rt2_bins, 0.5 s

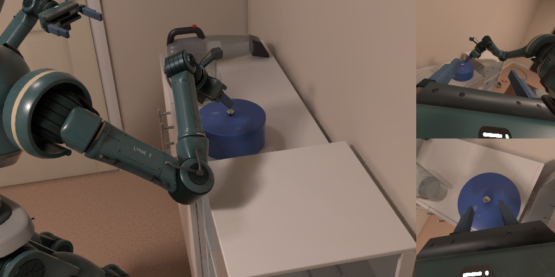R 522 -299 157, 64 -9 -77, -13 -99 0, 55. L 424 88 337, -6 -100 -7, -100 7 -6, 110. Camera -499 -1033 888, 66 50 -56, 58 -81 -6

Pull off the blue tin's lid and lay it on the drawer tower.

0 130 127 126 127 130 126 135 128 128 128 128 128 128 0
